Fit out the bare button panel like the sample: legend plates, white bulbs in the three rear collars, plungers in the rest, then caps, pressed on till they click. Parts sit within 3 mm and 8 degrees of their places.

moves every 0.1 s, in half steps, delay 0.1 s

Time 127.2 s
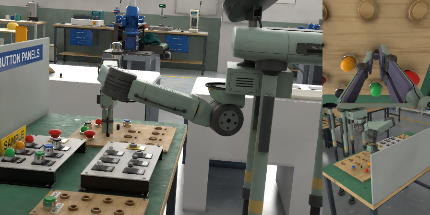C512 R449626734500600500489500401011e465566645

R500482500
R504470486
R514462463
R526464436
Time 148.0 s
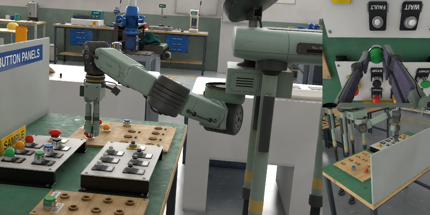C512 R446604649500600501489501401026e506563584

R523502397e582488465
R525504396e583490470
R525508396e577506472
R522518409e560522476
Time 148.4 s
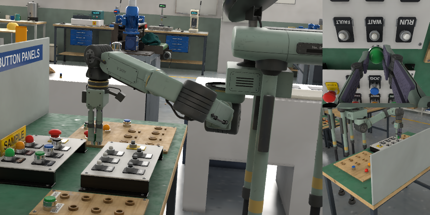C512 R451604626500600501489501401026e523564575

R517528428
R511532453
R504530482
R502522499
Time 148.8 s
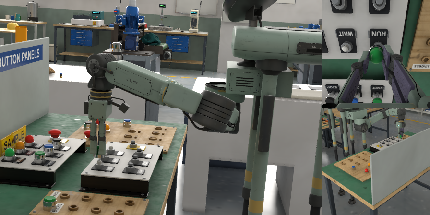C512 R455609611500600501489501401026e534569571

R500510503498500501500
R500502500
hold
hold
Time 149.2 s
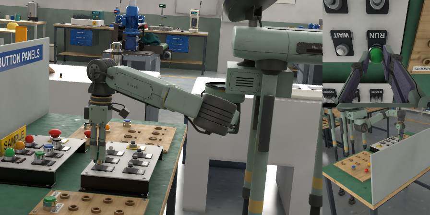C512 R455613610500600500489500401026e534571570

R500500500
R500502500
R500506500
R500508500
R500508500
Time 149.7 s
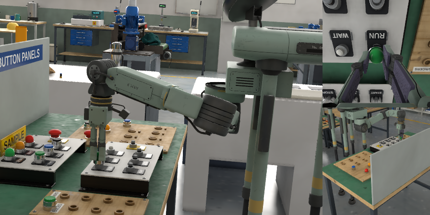C512 R455613610500600500489500401026e535571570

R500508500
R500506500
hold
hold
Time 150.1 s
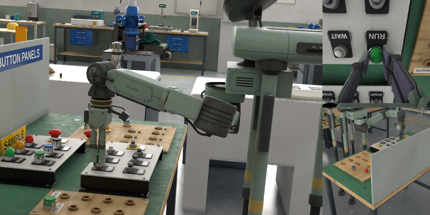C512 R455615610500600500489500401026e535572570

hold
R500506500
R500514500
R500516500
R500516500
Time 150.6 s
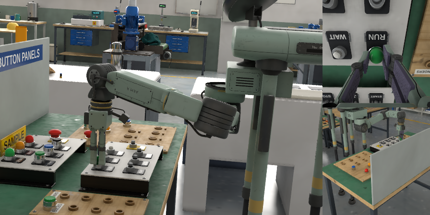C512 R455617610500600500489500401026e535573570

R500518500
R500522500
hold
hold
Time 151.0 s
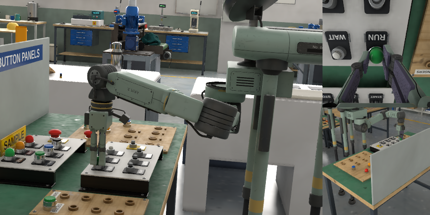C512 R455617610499600500489500401026e535573570

R500514500
R500508500
R500506500
R500502500
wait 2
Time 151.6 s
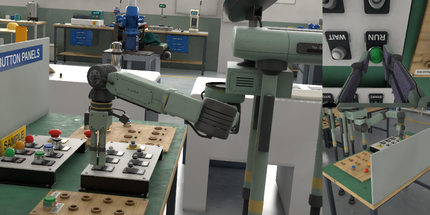C512 R455617610499600500489500401026e535573570

R500502500499500498520
hold
hold
hold
hold
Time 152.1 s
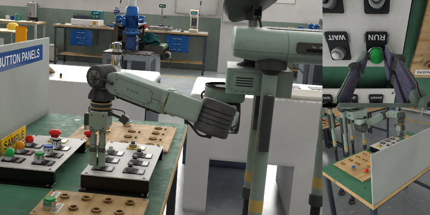C512 R455617610500600499489499401033e535573570

hold
R500488500
R500468500
R493456488500494500500
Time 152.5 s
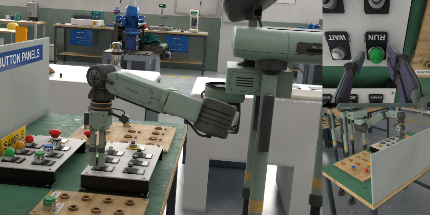C512 R455616610500600500489500401046e535572570

R485458466500486500500
R477474442502478499500
R468492421500472500500
R463510412500470500500
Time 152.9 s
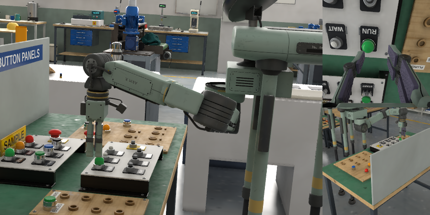C512 R453608605500600500496500400046e534568571

R462520410500470500500
R463524409498470501500
R465524411498470501500
R463524409498470501500
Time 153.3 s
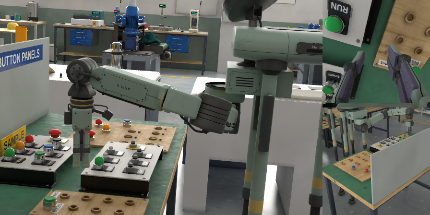C512 R444611583501600501521501402046e531570571

R462524410498470501500
R462524413498470501500
R463526415498470501500
R470526427498474501500
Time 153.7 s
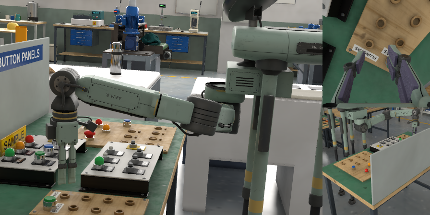C512 R438615566501600501540501408046e524573572

R478524446496482501500
R487516467496490501500
R494506487498496501500
hold
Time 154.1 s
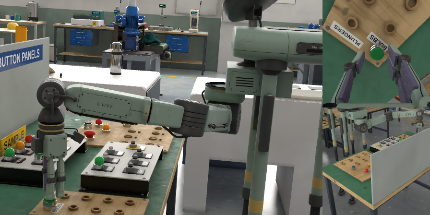C512 R432621552501600500555500416046e518575574

hold
hold
hold
R498512501
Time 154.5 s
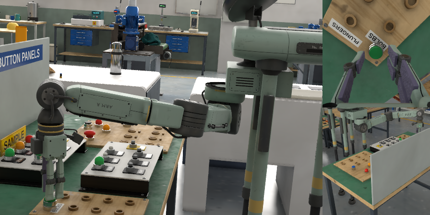C512 R432621551500600500555500417046e518575574

R498524501
R498528501
R500526500
R500514500
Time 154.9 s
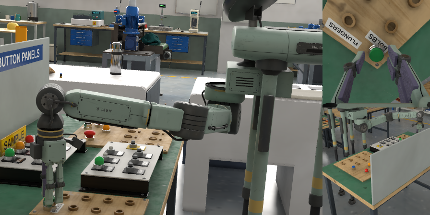C512 R431625552500600500555500416046e518577574

hold
R500500500
hold
R500500500500500500460
R500500500500500500460
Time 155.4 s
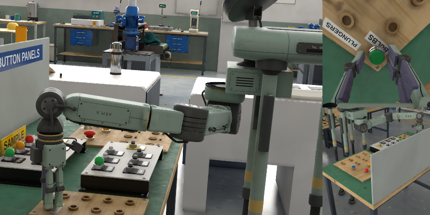C512 R431627552500600500555500416046e518578574

R500500500500500500460
R500500500500500500460
R500500500500500500465
hold
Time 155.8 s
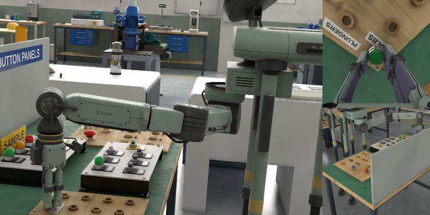C512 R431627552500600500555500416032e518578574

hold
hold
R500498500
R500488500
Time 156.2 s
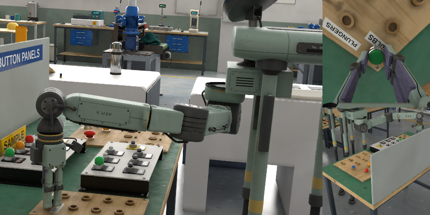C512 R431627552500600500555500416031e518578574

R502476503
R519462521500508500500
R538456541500518500500
R554458562500524500500
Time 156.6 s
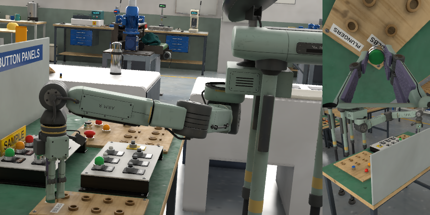C512 R434621555500600500552500414031e520575573

R565466576502528499500
R570474582502530499500
R570478582502530499500
R572478584503530498500
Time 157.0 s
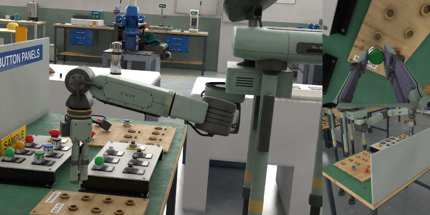C512 R448614571499600499533499406031e535571570

R572478584503530498500
R573480585502530499500
R573480585502530499500
R570482582503528498500e542492502
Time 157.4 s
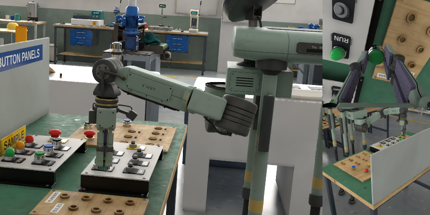C512 R463609589499600499511499401031e548570569

R569488581503528498500e538494503
R559504568502524499500
R547518552502520499500
R524526530503512498500
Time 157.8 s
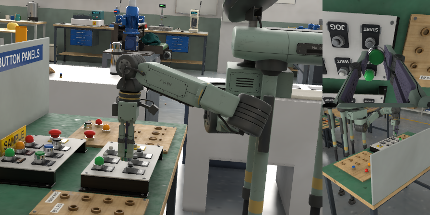C512 R477608605499600499492499400031e557570569

R509526511
R501516502
hold
hold
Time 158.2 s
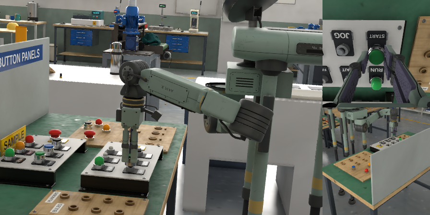C512 R479612607500600501489501401031e558573569

hold
R499502498
R499504498
R500506500
R500508500
R500508500
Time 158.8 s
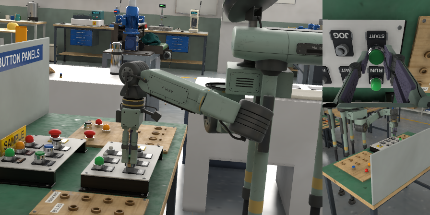C512 R479613607500600501489501401031e558573568

R500508500
hold
hold
hold
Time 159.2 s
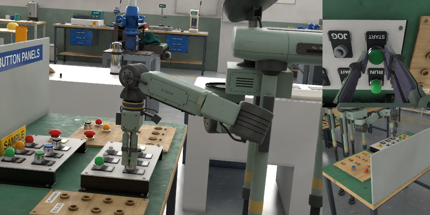C512 R479615607500600500489500401031e558574568

R500508500
R500514500
R500516500
R500516500
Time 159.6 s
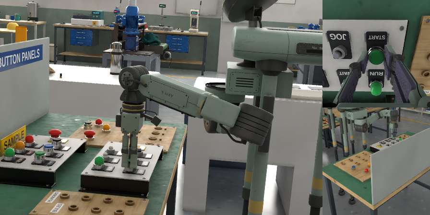C512 R479616607500600501489501401031e558575568

R500518500
R500522500499500498500
hold
hold
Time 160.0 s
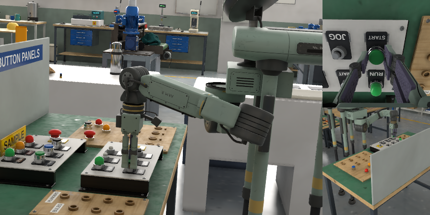C512 R479617607500600500489500401031e558575568

R500514500
R500508500
R500504500
R500502500
